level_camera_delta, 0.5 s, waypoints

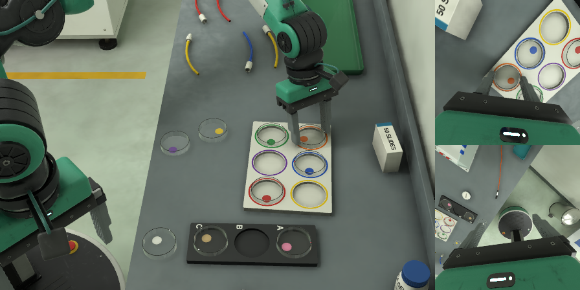R -212 560 375, 0 100 0, -75 0 -66, 110. L 139 839 850, 11 97 -23, -90 0 -44, 59. Camera 1685, -4 71 70, 100 6 0

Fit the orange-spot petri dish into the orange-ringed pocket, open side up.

R501500500500500500500 L500501501500500500511
